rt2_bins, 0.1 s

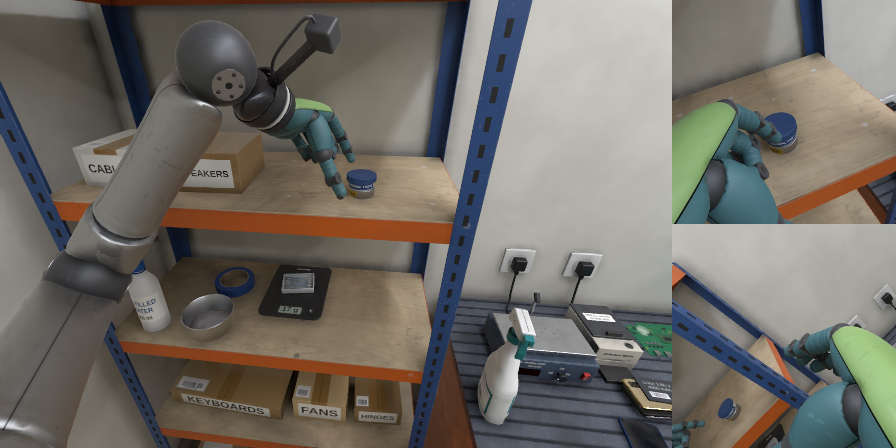R 423 -116 571, 31 93 -18, 94 -33 -10, 96, tips 15 -12 123, 21 106 124, 4 106 125, -13 107 122, -28 104 102. L 542 235 466, 28 -40 -87, -94 -28 -17, 59, tips 15 4 124, 14 -97 126, 6 -43 74, -10 -40 66, -22 -39 60. Camera 131 41 630, 78 39 -49, 45 -89 0

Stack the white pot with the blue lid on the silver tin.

1 128 128 128 128 128 128 0 128 128 128 128 128 128 128 128 128 128 128 128 128 128 128 128 128 128 128 128 128 100 128 128 128 128 128 128 128 128 128 128 128 128 128 128 128
